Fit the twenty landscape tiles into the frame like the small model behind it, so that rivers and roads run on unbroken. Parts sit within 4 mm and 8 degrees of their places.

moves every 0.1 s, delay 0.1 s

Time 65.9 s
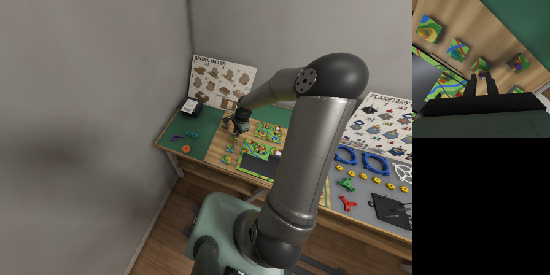C557 R544667365500600500463500593021e556540306

R500508499
R500511499
R500511499
R501510500
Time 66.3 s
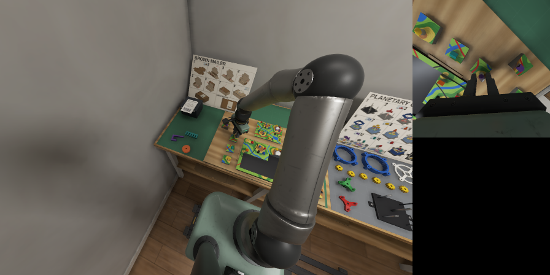C557 R544670364500600500463500593021e556542307

R501507500
R500503500
hold
hold
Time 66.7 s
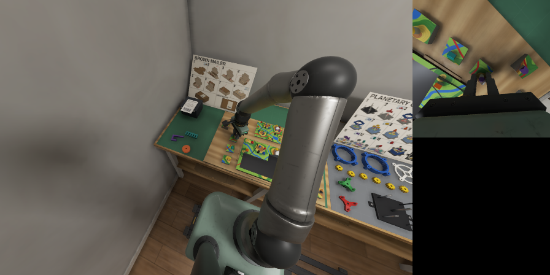C557 R544673364500600500463500593021e556543309

R500500500500500500479
hold
hold
hold
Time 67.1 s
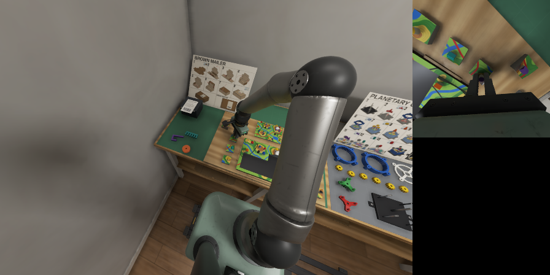C557 R544673364500600500463500593012e556543309

R500499500
R500492500
R502482499
R513473491
R526470481
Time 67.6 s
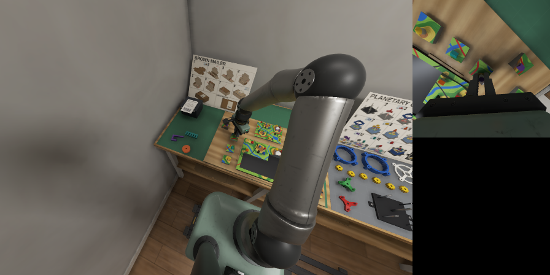C557 R545668364500600500463500593012e556541307

R539476472500499500500
R549486465
R553494462
R554498462
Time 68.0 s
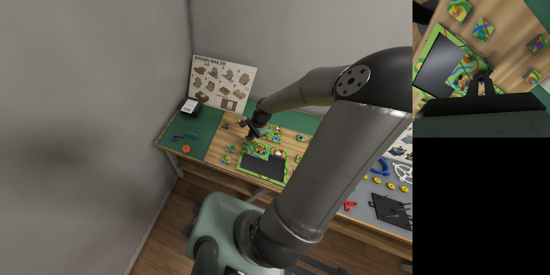C557 R564659350500600500462499593012e563532293

R553500463
R551501464499499500500
R543505469
R533510476500499499500e511501494
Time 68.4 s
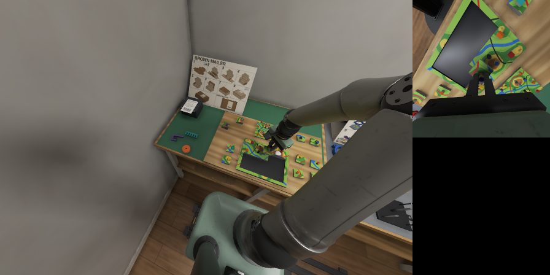C557 R586659334499600500461500592012e572529282

R519511486
R507508495
R502505499
hold
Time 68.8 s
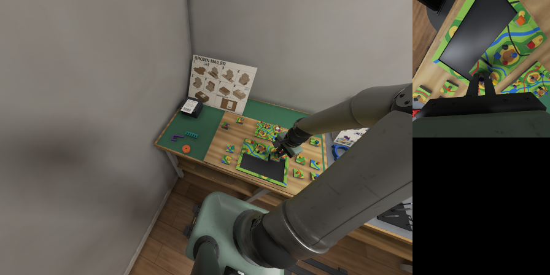C557 R593663329500600500461500592012e576530280

hold
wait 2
R500503500
R500506500
R500508500
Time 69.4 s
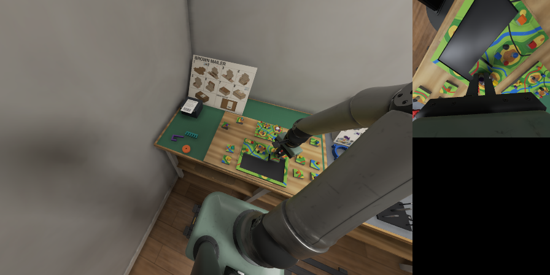C557 R594664329500600500461500592012e576530281

R500509500
R500511500
R499512500
R499510502
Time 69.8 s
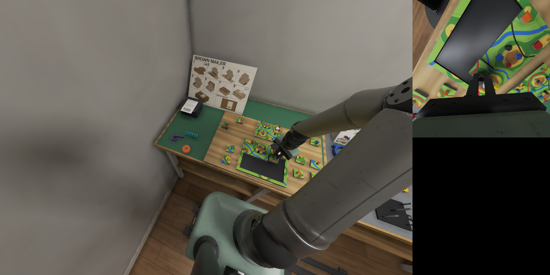C557 R593669329500600500461500592012e578532284

R499508503
R499506503
R499504502
hold
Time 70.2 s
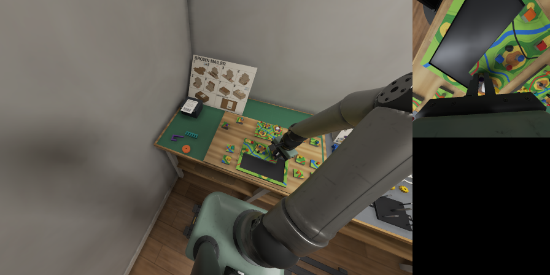C557 R593672330500600500461500592012e579535287

hold
R500501501500501500511
hold
hold
hold
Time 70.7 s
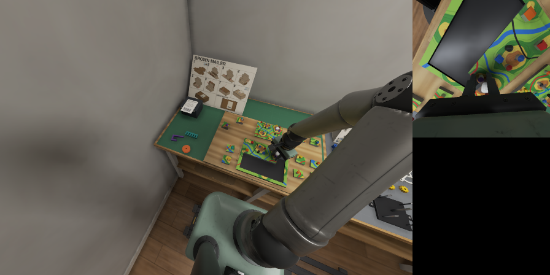C557 R593672330500600500461500592023e579535288

R500498500
R500491500
R499485500
R496485502500499500500
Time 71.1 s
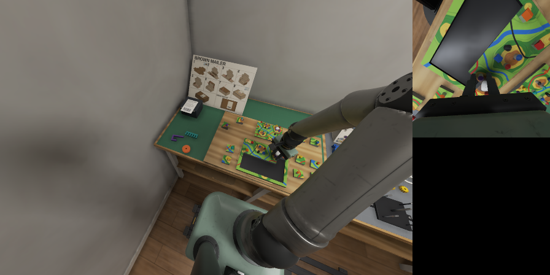C557 R593670330500600500461500592023e579534287

R491488508500497501500
R478493522500492501500
R465497535500488500500
R455500542500486500500
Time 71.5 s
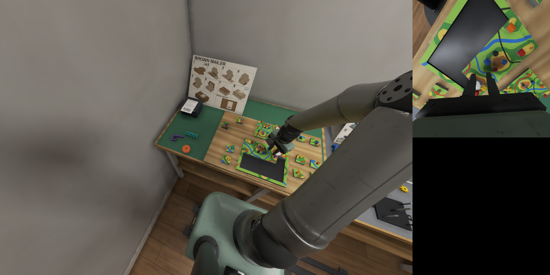C557 R586665337500600500454500589023e576532285

R453500545500485500500
R453500545500485500500
R452500545500485500500
R452500545501484500500e481516528
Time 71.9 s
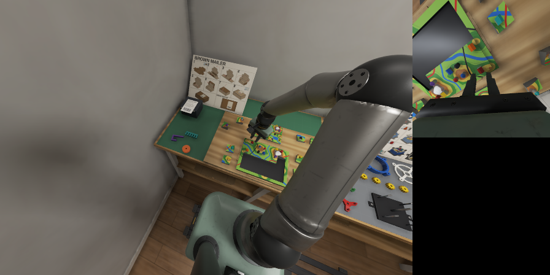C557 R565665357500600499435500576023e570537297

R453500545501485500500
R453500545500485500500
R455500544500485500500
R461503537501488500500
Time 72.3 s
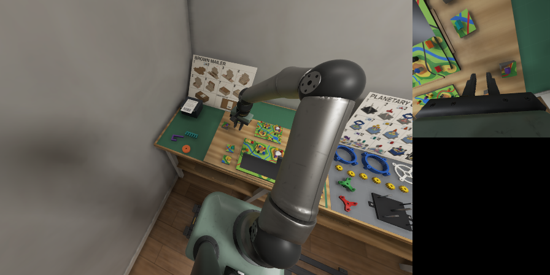C557 R545665377500600499419500558023e562545310

R471506527501491500500
R484506515500495501500
R494505507500498501500
R499504502501499500500
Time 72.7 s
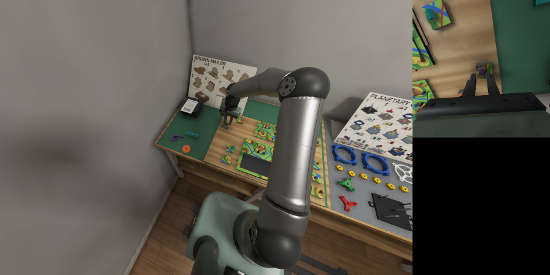C557 R534667387500600499413500549023e557554318

hold
hold
hold
R500500500
hold
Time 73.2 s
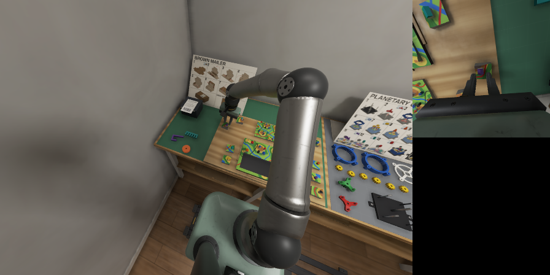C557 R534668387500600500412500548023e557554319

hold
R500503500
R501506499
R501509499
R500509499
R500508500
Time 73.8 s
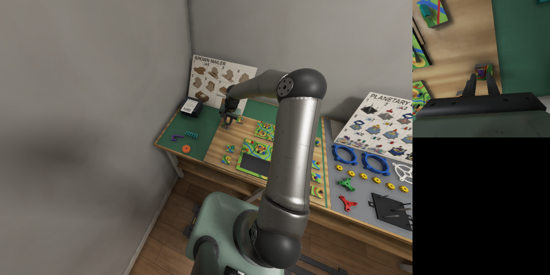C557 R534670387500600500412500548023e557556320

R500505500
R500503500
hold
R500500500
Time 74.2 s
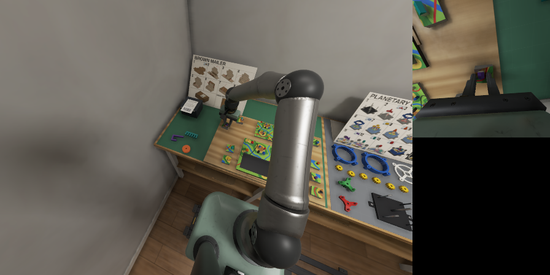C557 R534673387500600500412500548023e557557321

hold
R500500500500500500477
hold
R500500500
hold
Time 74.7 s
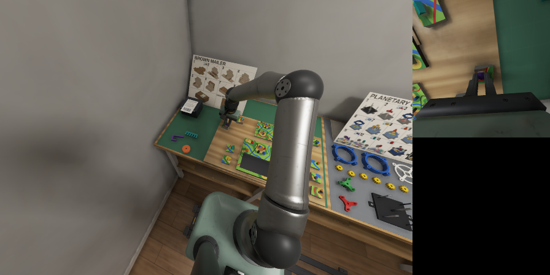C557 R534673387500600500412500548013e557557321

R500498500
R501491499500501500500
R504482497500505500500
R514474488500518500500
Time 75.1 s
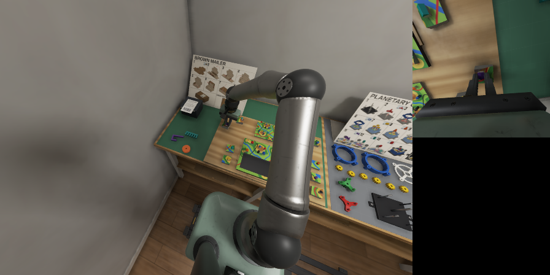C557 R534670386500600500413500549013e557556320

R525470477500532500500
R533476469500542500500
R537486466499548500500
R539494465499551500500
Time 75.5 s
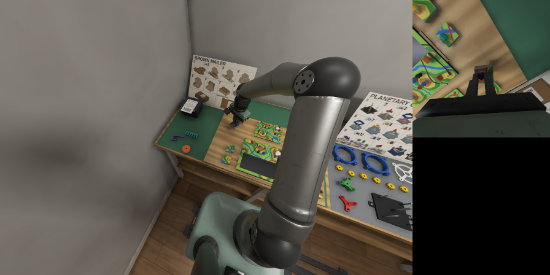C557 R546660376500600501449499586013e558544309

R539497464499551500500e497481477
R539499464500551500500
R539500465500551500500
R540500465500551500500
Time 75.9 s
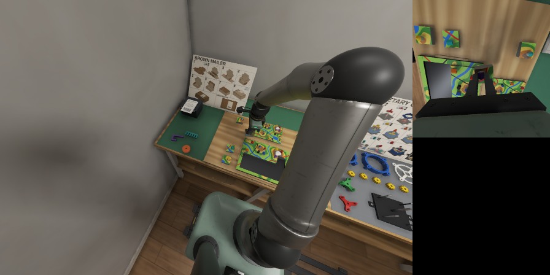C557 R563658360500600501526499597013e558535298

R540499464499551500500
R539499464499551500500
R539500465500551500500
R539500465500550500500
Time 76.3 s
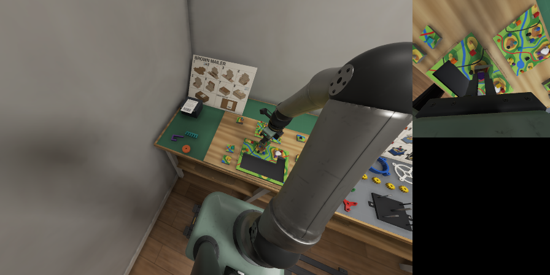C557 R581658344500600500587500550013e559530291

R538499465499549500500
R535499469499545500500
R529501473500539500500
R519506482500525499500
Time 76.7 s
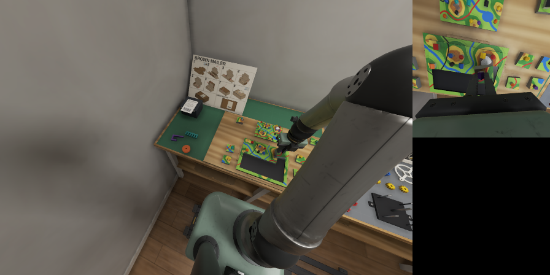C557 R597658330500600500598500480013e561528286

R510510491499512499500
R504511498499505500500
R501508500
R499505500
